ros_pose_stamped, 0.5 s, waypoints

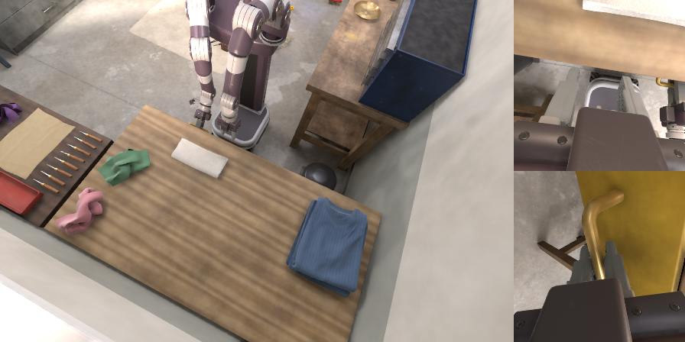R 475 -35 700, 69 0 -73, 73 1 69, 16. L 521 196 902, 14 0 -99, 0 -100 0, 47. Base. Camera 1000 506 1884, -35 -10 -93, -44 90 7
right_pose: {position: {x: 0.4750, y: -0.0348, z: 0.6998}, orientation: {x: 0.653, y: 0.660, z: 0.259, w: 0.264}}
right_gripper: {position: 0.0160}
left_pose: {position: {x: 0.5210, y: 0.1961, z: 0.9022}, orientation: {x: -0.997, y: 0.001, z: -0.073, w: 0.000}}
left_gripper: {position: 0.0473}
base: {forward: 0.0000, left: 0.0000, turn_left: 0.000}

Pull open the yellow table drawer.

right_pose: {position: {x: 0.4733, y: -0.0352, z: 0.6989}, orientation: {x: 0.656, y: 0.660, z: 0.258, w: 0.262}}
right_gripper: {position: 0.0100}
left_pose: {position: {x: 0.5210, y: 0.1960, z: 0.9023}, orientation: {x: -0.997, y: 0.001, z: -0.073, w: 0.000}}
base: {forward: -0.0223, left: 0.0000, turn_left: 0.000}
